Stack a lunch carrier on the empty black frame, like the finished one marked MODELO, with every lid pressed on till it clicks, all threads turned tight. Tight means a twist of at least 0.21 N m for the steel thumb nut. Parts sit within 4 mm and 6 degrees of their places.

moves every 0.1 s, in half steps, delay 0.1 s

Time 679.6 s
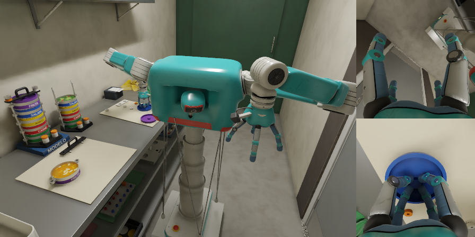C528 R436669605501600500401501485016t500485624i515500623m500515624r485500624e401569561 L556591372501600501405500531126t500573623i573500623m500427623r427500623e621561391

Rr538500464
Ri461500463m500461462r538500463
Rt500528477m500461463
hold
R500500500
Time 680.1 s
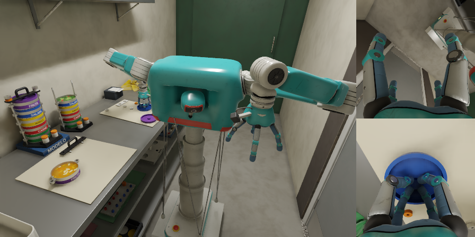C528 R435670605500600500401500485014t500486622i514500622m500514622r486500622e401569561 L556591372501600501405500531126t500573623i573500623m500427623r427500623e621561391

R500490500
R500472500
R496446499
R490424495
R475414486500498500500
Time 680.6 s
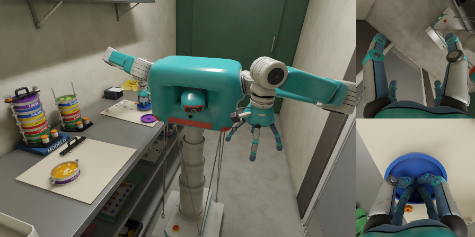C528 R435662604500600500401500485014t500487622i514500622m500514622r486500622e398564557 L556591372501600500405500531126t500573623i573500623m500427623r427500623e621561391

R455416475500494500500
R438422466500492500500
R428428460500492500500
R426428459500492500500
R426430459498490501500
